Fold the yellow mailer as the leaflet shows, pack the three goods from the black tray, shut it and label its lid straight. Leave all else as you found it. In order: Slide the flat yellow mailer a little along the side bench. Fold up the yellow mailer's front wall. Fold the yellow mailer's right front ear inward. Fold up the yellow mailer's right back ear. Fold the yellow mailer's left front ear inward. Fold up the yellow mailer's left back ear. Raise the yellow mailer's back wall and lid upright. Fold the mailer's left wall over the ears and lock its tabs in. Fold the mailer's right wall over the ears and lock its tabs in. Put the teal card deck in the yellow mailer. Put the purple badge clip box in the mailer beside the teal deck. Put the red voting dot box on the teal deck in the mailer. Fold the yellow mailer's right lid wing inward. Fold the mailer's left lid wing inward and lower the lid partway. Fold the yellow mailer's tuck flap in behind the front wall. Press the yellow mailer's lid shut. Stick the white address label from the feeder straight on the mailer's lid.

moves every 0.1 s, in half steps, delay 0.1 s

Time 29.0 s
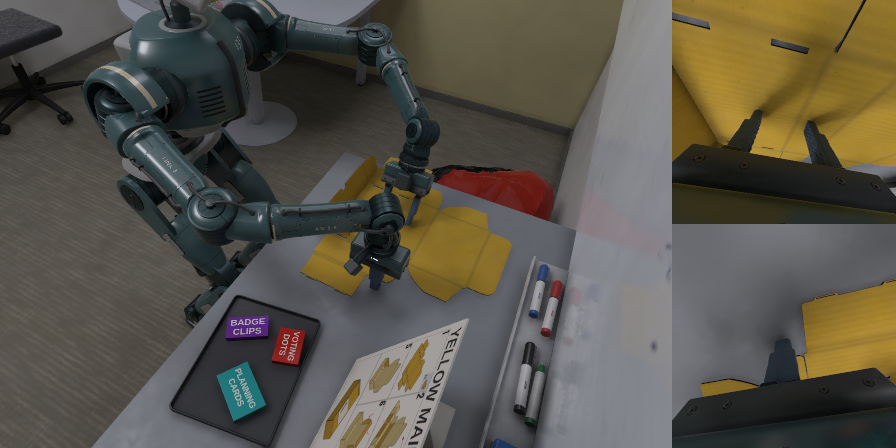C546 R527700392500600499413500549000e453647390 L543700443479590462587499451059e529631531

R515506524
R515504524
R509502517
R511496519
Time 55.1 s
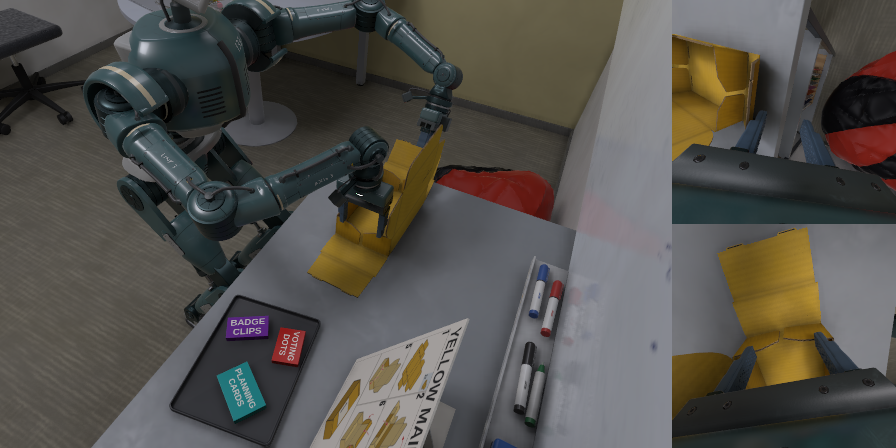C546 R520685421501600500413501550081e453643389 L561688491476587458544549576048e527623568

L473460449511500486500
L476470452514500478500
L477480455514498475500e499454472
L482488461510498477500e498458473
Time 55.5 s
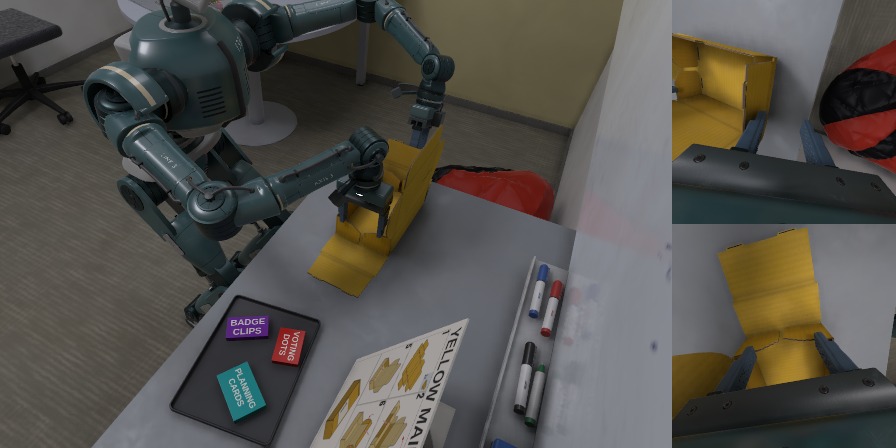C546 R520685421501600500413501550081e453643389 L555681481490594466549534580048e527614563

L490496477505500486500
hold
L503504500500500500500
hold
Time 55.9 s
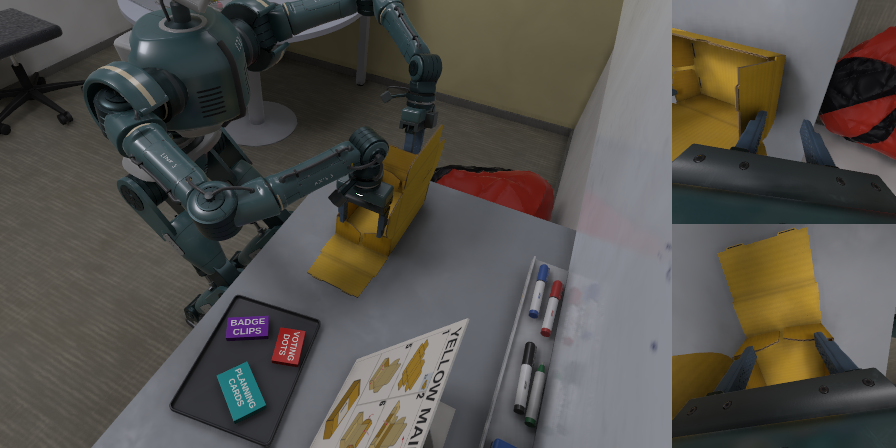C546 R520685421501600500413501550081e453643389 L554680478496595468551529581048e526611561

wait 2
L502504497
L504504495
L504504495502500501500
hold
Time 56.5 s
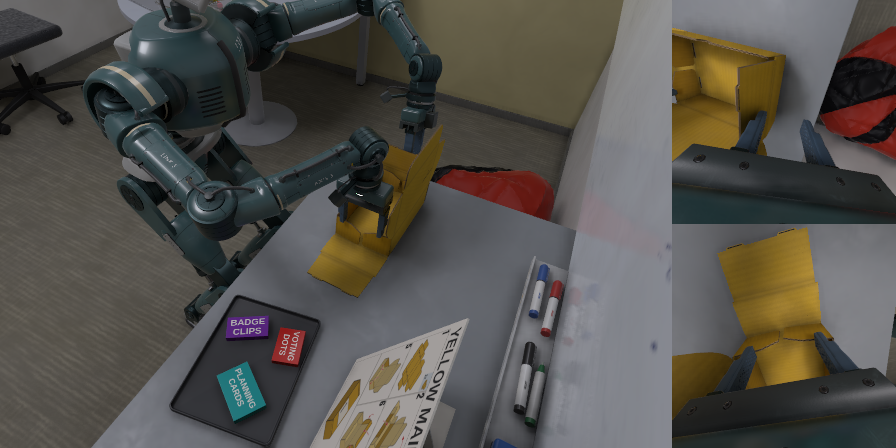C546 R520685421501600500413501550081e453643389 L554680478496595469551529581048e526611560

hold
L501508483496500489514
L497510468493498477500
L495512461495496471500
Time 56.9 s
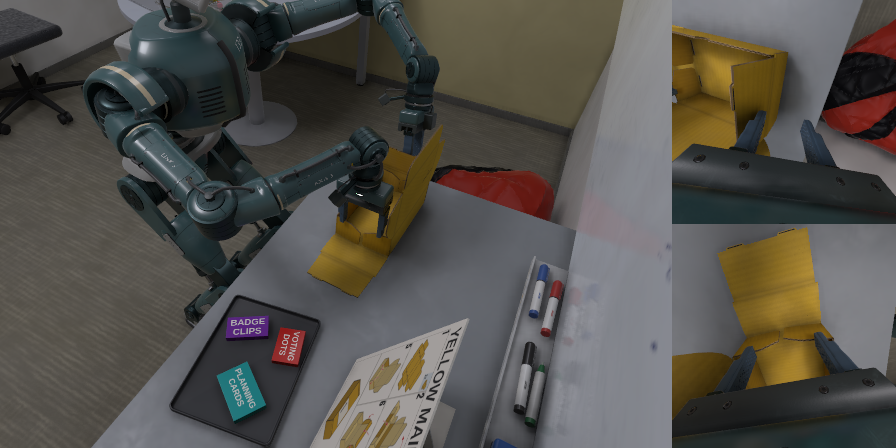C546 R520685421501600500413501550081e453643389 L553680474504594466553526581058e526610560

L496516459494496468500
L498522463497496468500e501488473
L502528471499494469500e505502474
L506534482501492473500e508516476
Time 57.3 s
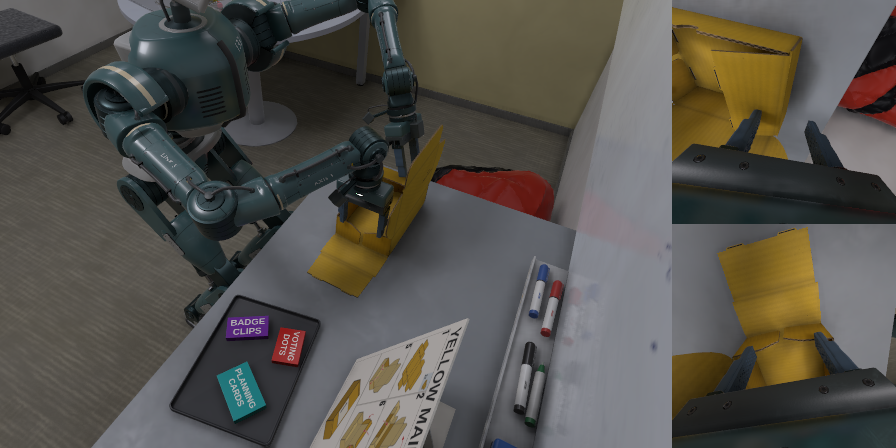C546 R520685421501600500413501550081e453643389 L552684468528589465555515582062e526607555

L507536488503490477480e509526474
L507546488507490480500e510524464
L505552486509490484500
L504556491509492489500
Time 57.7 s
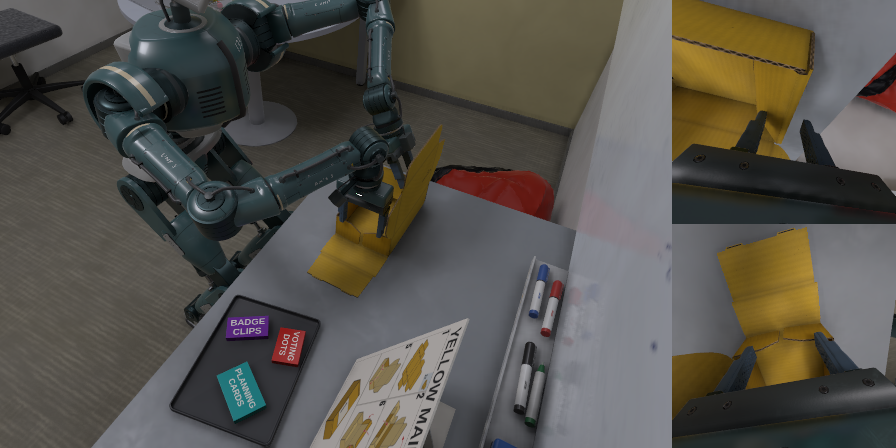C546 R520685421500600500413500550082e453643389 L552691465543585470552504586042e528611548

L505554494506496495460
L507536500504498498460
L510514507503498500467
L513506515502498501500
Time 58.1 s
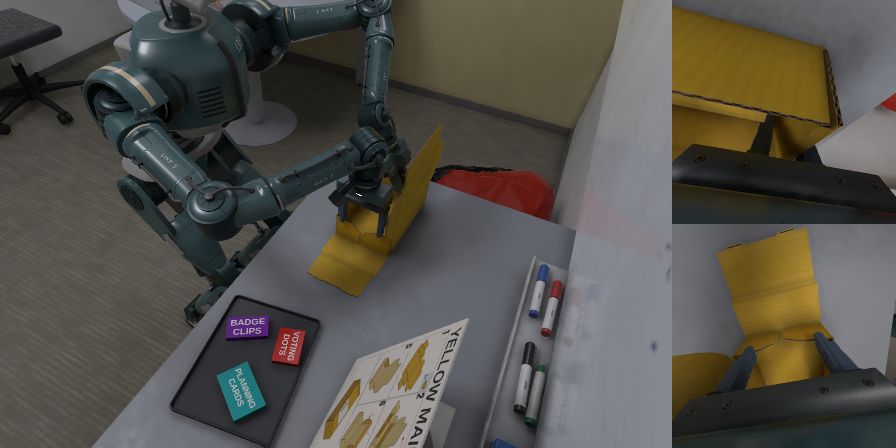C546 R520685421500600500413500550082e453643389 L553697464546584473550501587020e529615544

L513508513
hold
hold
L508508503
hold
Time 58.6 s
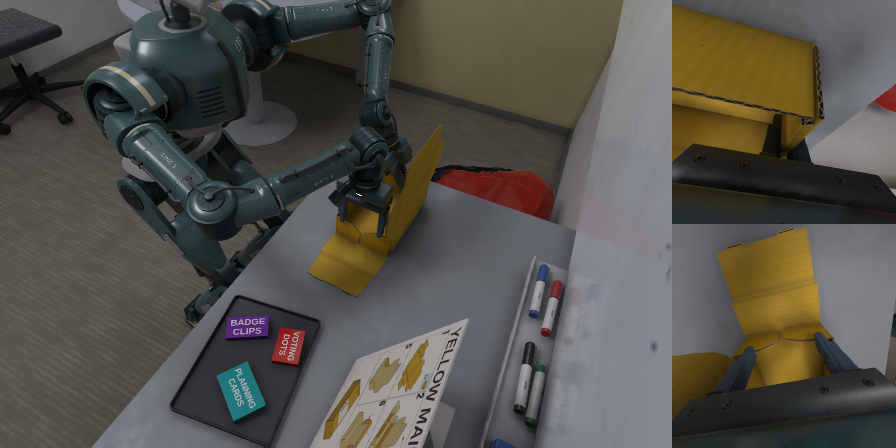C546 R520685422500600500413500550082e453643390 L553697465546584473550500587009e529615545

hold
L508508503502500501510
L508508503502500501504
hold
hold
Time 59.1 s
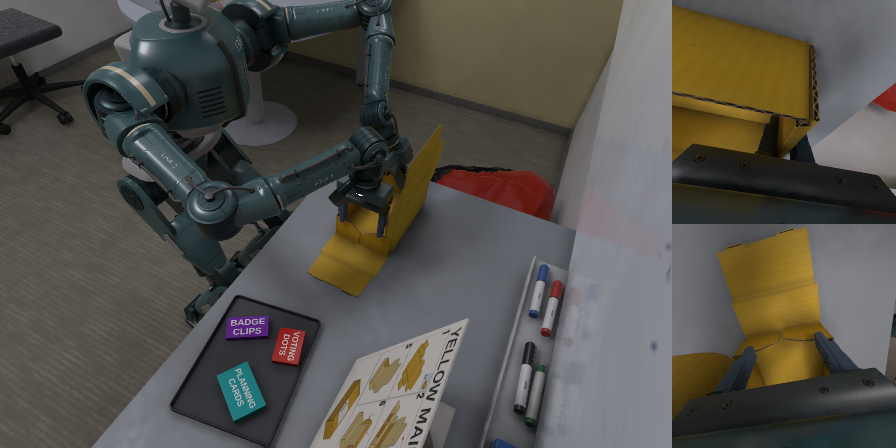C546 R520685422500600500413500550082e453643389 L554698466546585473550500587013e529615545

L506502502499498494500
L507502500494498485500
L508504499490496477500
L508508499489496474500
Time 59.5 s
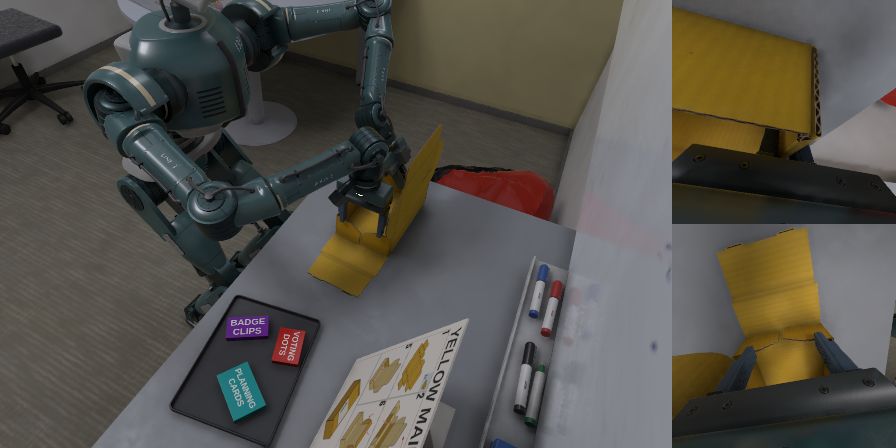C546 R520685422500600500413500550082e453643389 L554697466555578470549499587013e529617546

R500522497 L506512499492496481487e502514494
R501494496 L503514502496498489500e501508496
R494478485500508500466 Le502514497
R486472469500524500500
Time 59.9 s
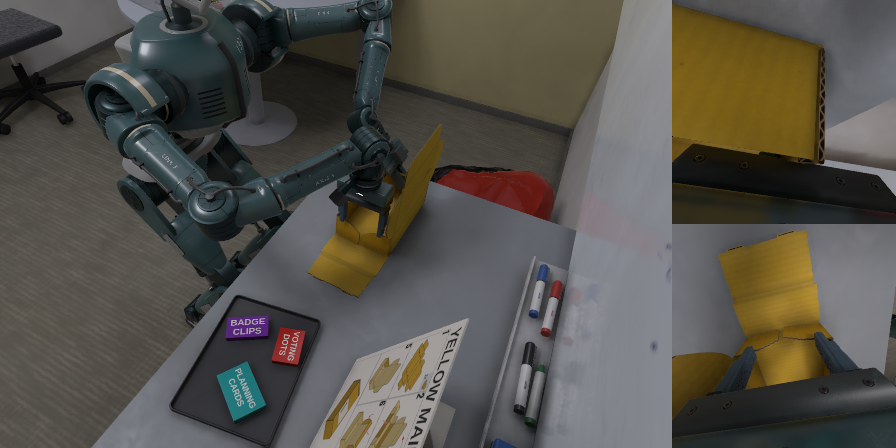C546 R519683420500600500415500552076e453642389 L554697465560573468549499587009e530618546

R480480457500534500500
R477488455500536500500
R477492455500536500500
R477494455500536500500
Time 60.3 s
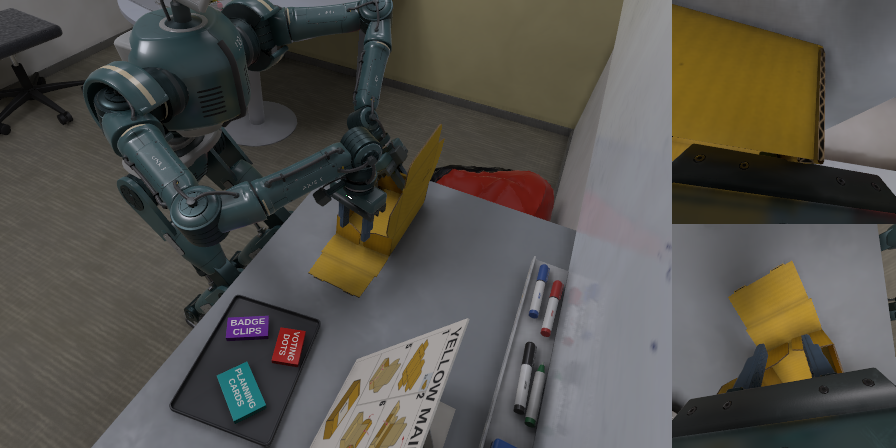C546 R514679410500600500432500573048e446641383 L555697465560573468548499587009e530618546

R478500453500534500500
R478506453499534502500
R484506465499528502500
R493504482
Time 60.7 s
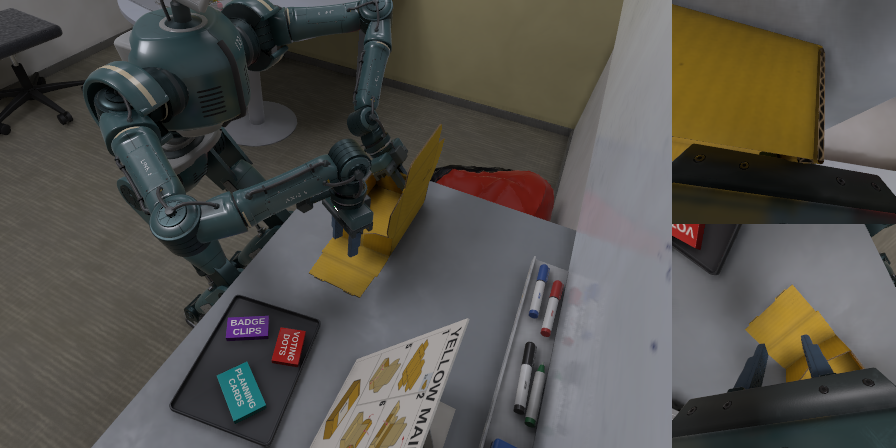C546 R509679401500600500452500588048e440642379 L555697465560573468548499588009e530618546

hold
hold
R499500482502516501476 L503524502500498493504
R494496462502532501500 L504532501499498494507
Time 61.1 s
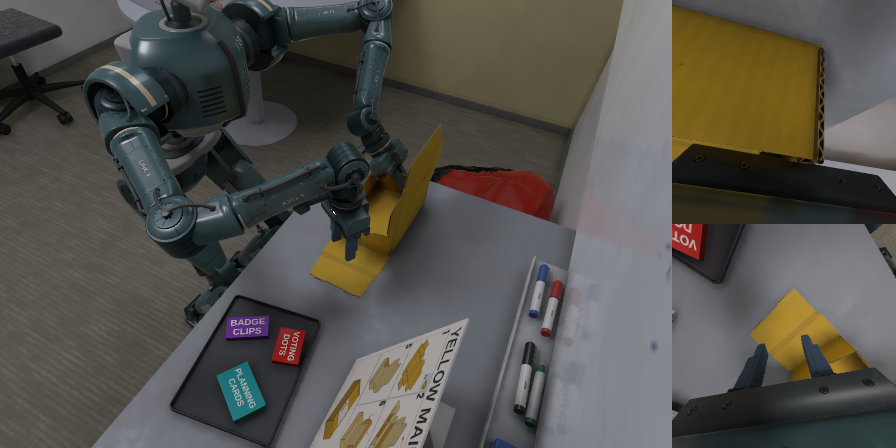C546 R509679399500600500457500590045e439642378 L555697465560573468548499588009e530618546

R491498456500538500500 L504538501
R493504457500538500500 L504542501e503536492
R493510457500536500500e480496487 L503544502e504538491
R490516460500536500500 Le504534491
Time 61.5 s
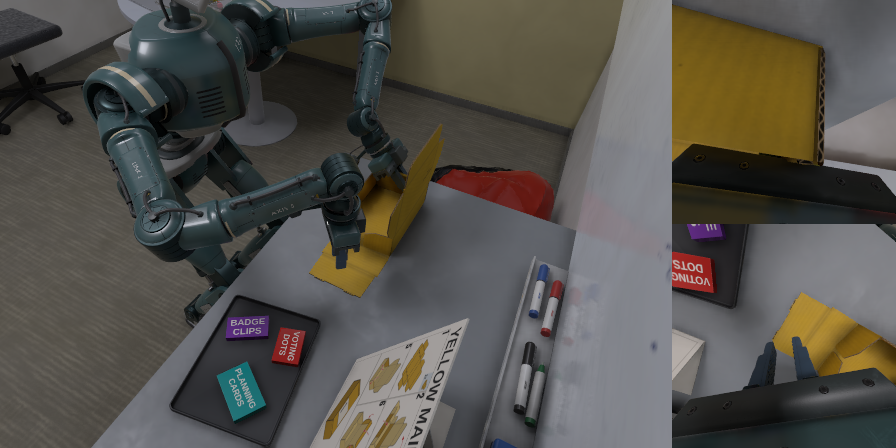C546 R506679390500600500484500599024e435641376 L555697465560573468548499588009e530619547

R490524467500536500500
R489534474500536503500 L504544501501498496510
R490538480500538503500
R491540488500536500500
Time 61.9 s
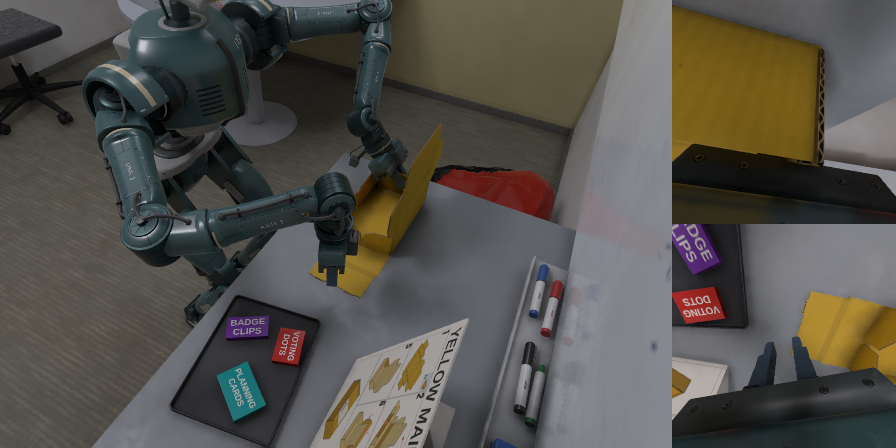C546 R503685384500600500513500599024e430643374 L554697465559574468548499588019e530619546

R492542494500536500500 L504542501499498492500
R494544498500536500500 L504542501
R496544502502536501500 L504544501499498492491
R498544503502534501500
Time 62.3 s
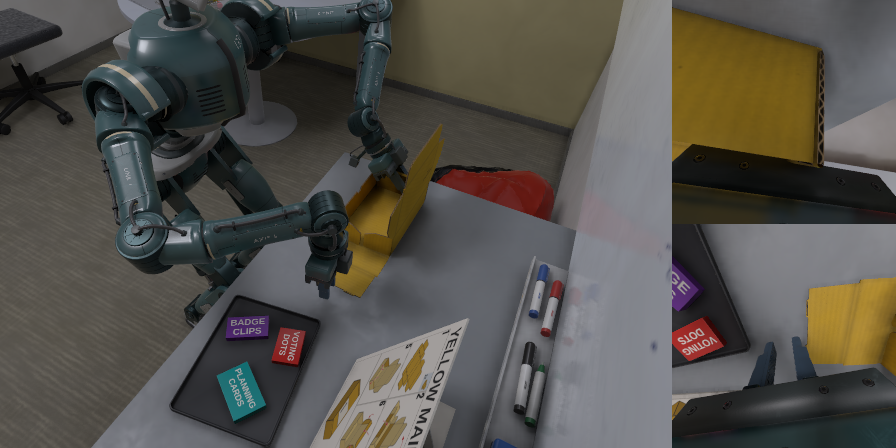C546 R501694383500600500540500591024e427648374 L554697465559574468548499588016e530619546

R500546500500520500500
R502546501500506500500
R504530501
R504520501 L506542499499498492503
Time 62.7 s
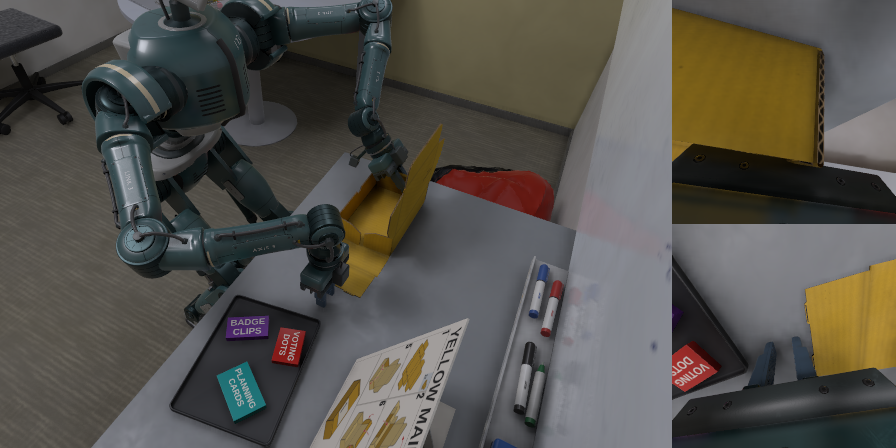C546 R500700384501600499549500587024e427651374 L554697465559574468548499588010e530619546

L504534501
L506524499
L506520499
L506518499
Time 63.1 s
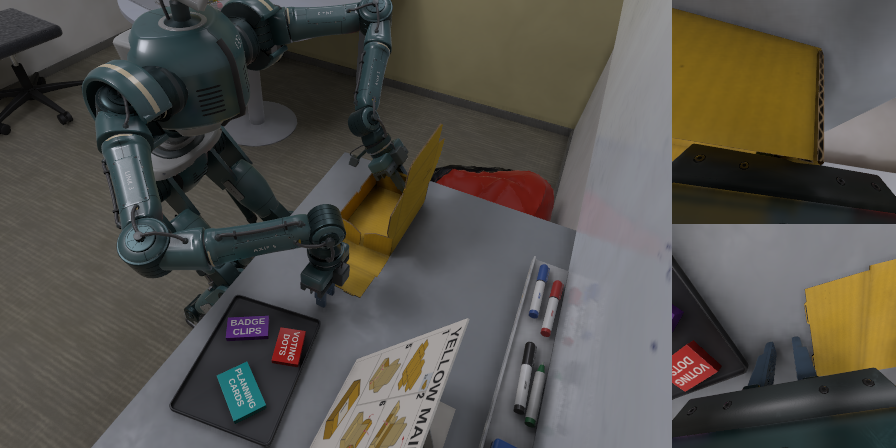C546 R500700384500600500549500587024e427651374 L554697465559575469548499587013e530619546

hold
hold
R509516512 L503520500498498493487
R516512522
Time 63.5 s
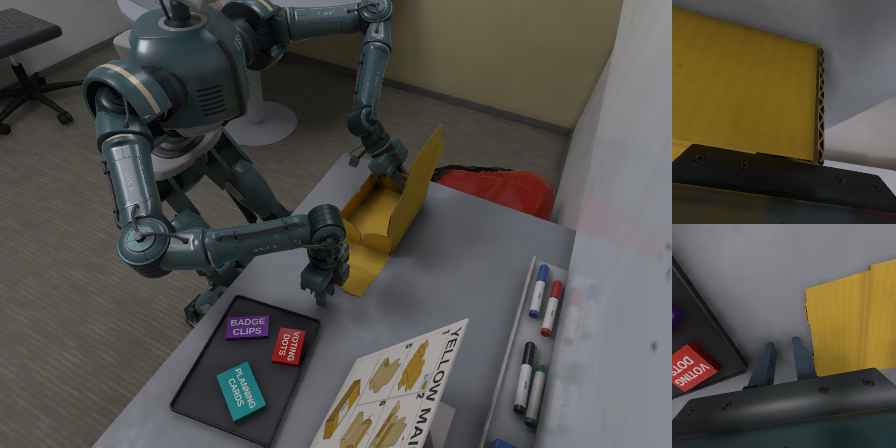C546 R501700384500600499549501587022e427651374 L555697465560573468548498588012e530619546

R521510531 L503522500
R520510533
R513508523
R509506517
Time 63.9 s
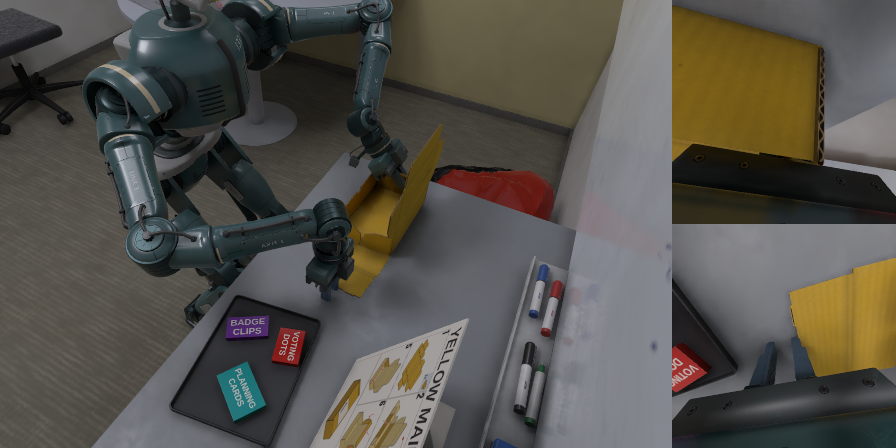C546 R503700387499600499550501587022e430651376 L555697465560573468548499588009e530620547

R509502517
R511498516
R509496514504498498500
R509492514
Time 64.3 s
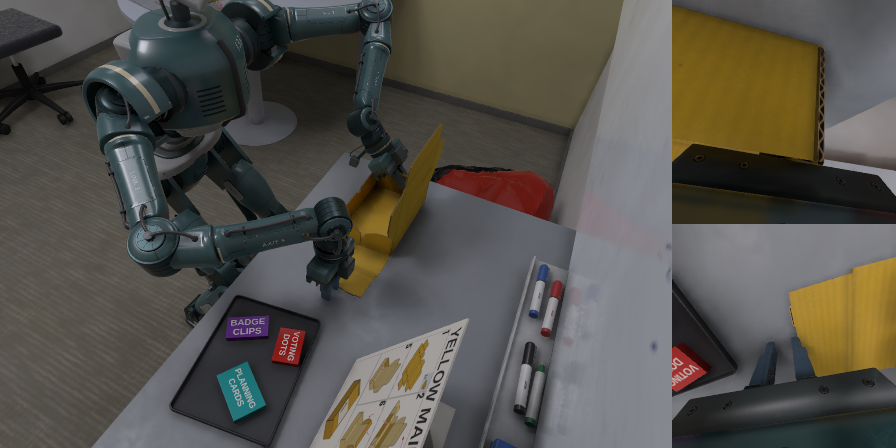C546 R503700387499600498550502587022e430651376 L555697465560573468548499588009e530619547

R509486514
R509482517
R511478519
R511476521
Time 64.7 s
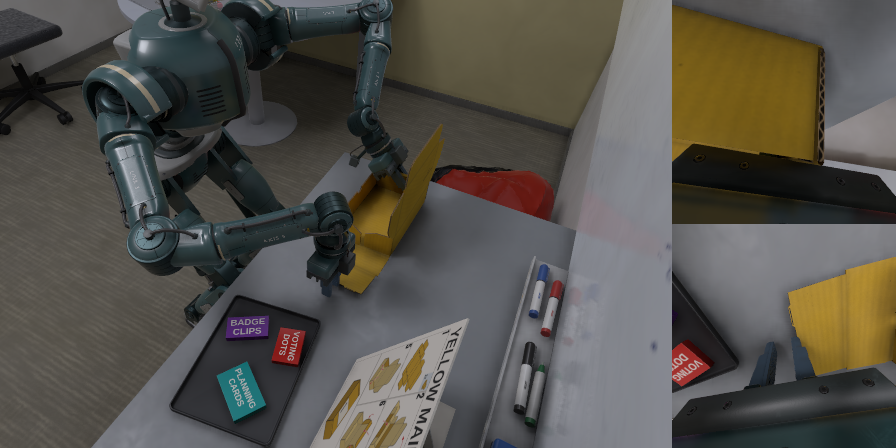C546 R503696388499600498550502587022e431650376 L555697465560573468548499588009e530619547

R517474528
R517476531
R515488527
hold
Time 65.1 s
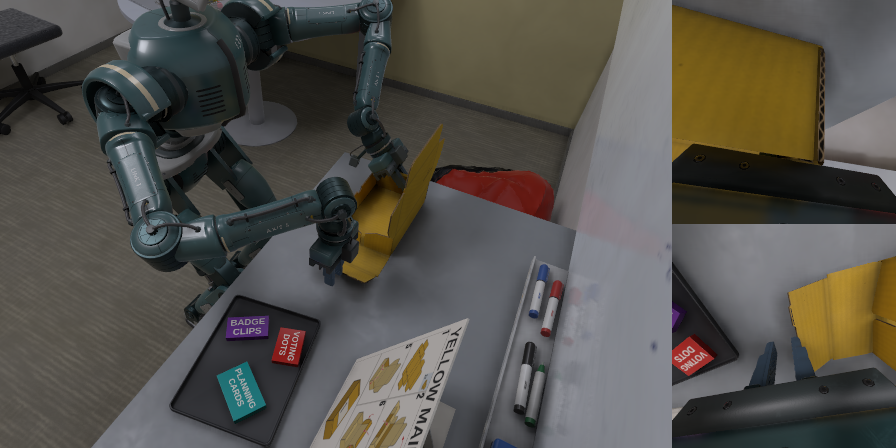C546 R505690391500600498550502586022e433648376 L555697465560573468548499588009e530619547

R509508514
hold
hold
hold
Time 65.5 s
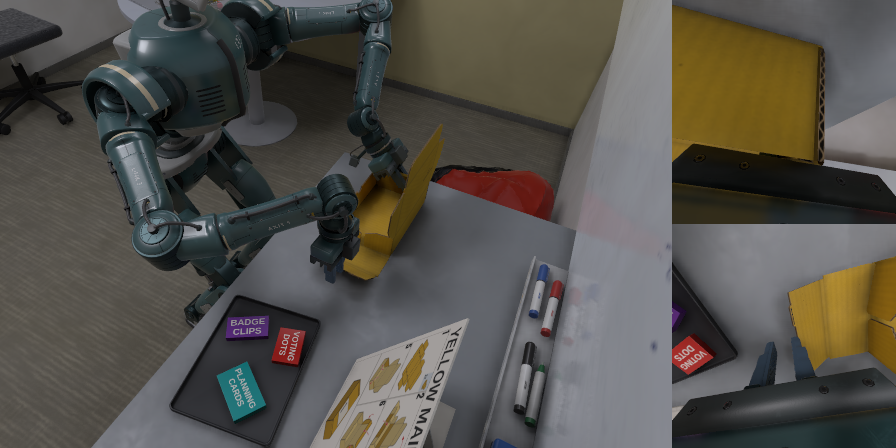C546 R505690391500600499550501586022e433648376 L555697465560573468548499588009e530620547

R515508527516496492500
R524502538529496485500e486510495
R529494547535498481500
R526478542533500483525
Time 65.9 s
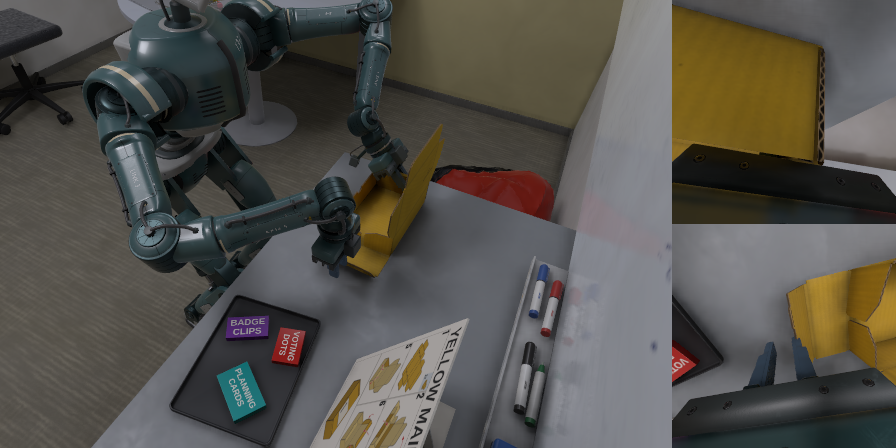C546 R509689397509598515548482586023e431649376 L555697465560573468548499588009e530620547

R520470533527498485500
R518474529519498489500
R522476534507500490500
R527476543497500490500
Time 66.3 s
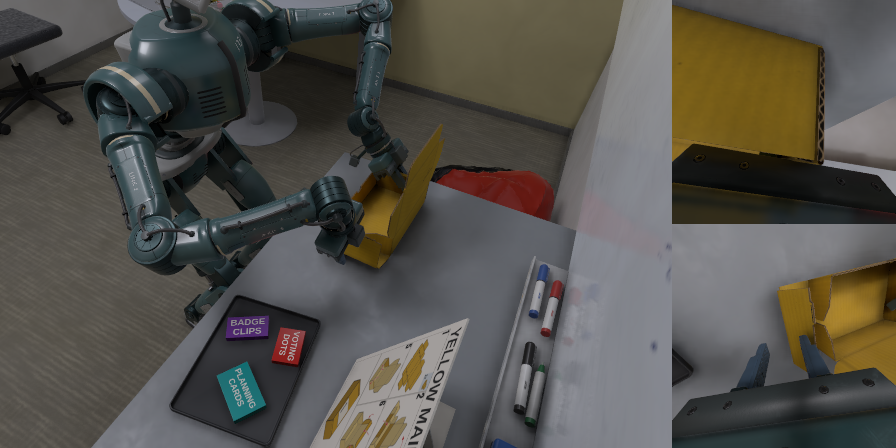C546 R513682405518594529546466582048e432650376 L555697465560573468548499587009e530620547

R529480545489500489500
R525486537484500491500
R516494522489500494500
hold
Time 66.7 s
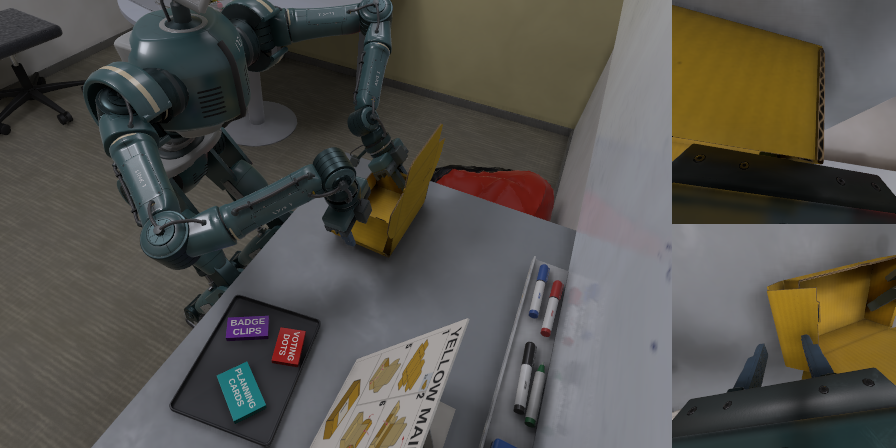C546 R517679413525595520544471585048e436649378 L555697465560574468549499587009e530620547

hold
hold
R503504500501500498520
R509510504507498488500
R517518511514496475500
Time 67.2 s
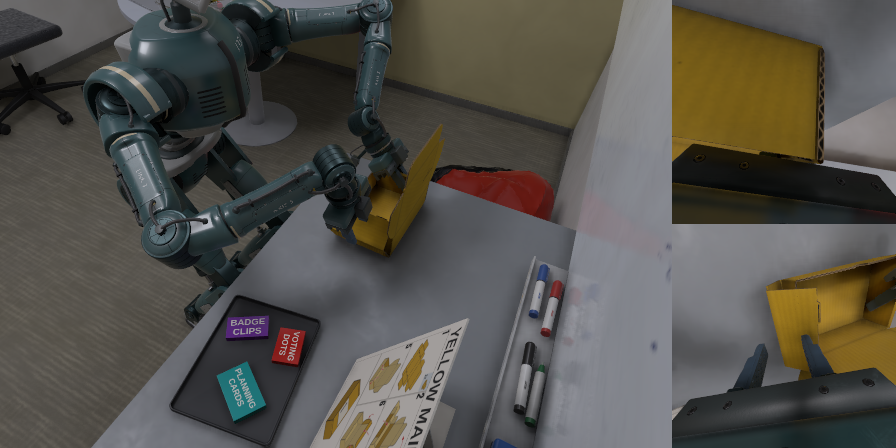C546 R518679413527594521543469585055e435651378 L555697465559574468549499587009e530620547

R526520515509496469500
R533518520499496469494
R533518520484502475500
R528520519472508484500
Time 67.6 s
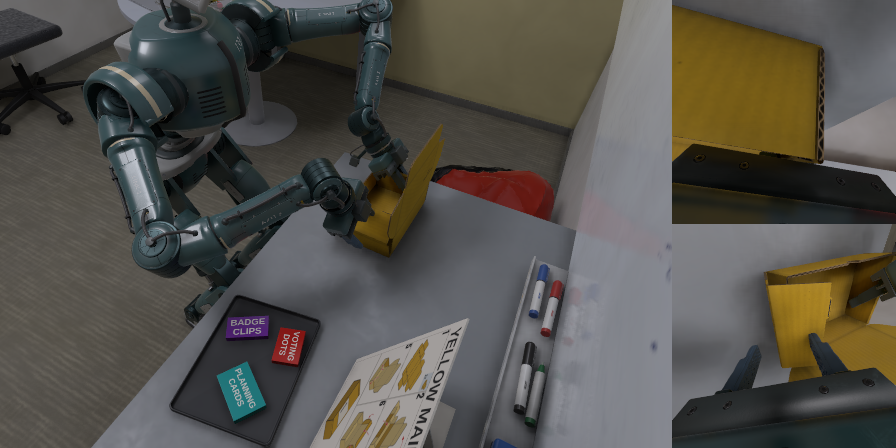C546 R523682417546585525532458585062e431656378 L555697465559574468548499587009e530620547

R522520514466510492500
R515520507464514498500
R508520499466516502500
R504522498468516503480
